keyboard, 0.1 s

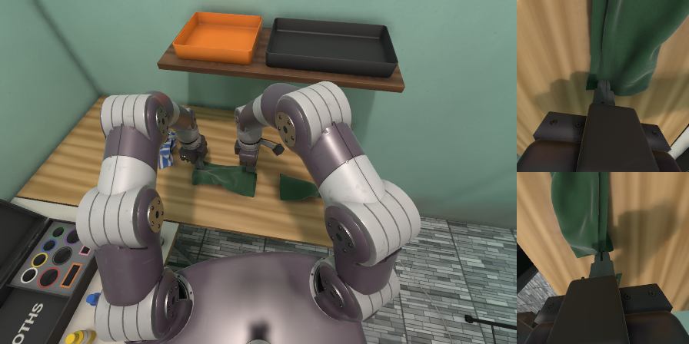R -25 626 438, -1 100 0, 17 0 99, 2. L -220 686 491, 0 100 -1, -37 -1 -93, 0. Base. Head -6 56. Camera 1460, 0 83 56, 100 0 0

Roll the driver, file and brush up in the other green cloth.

R> x2 L> z3
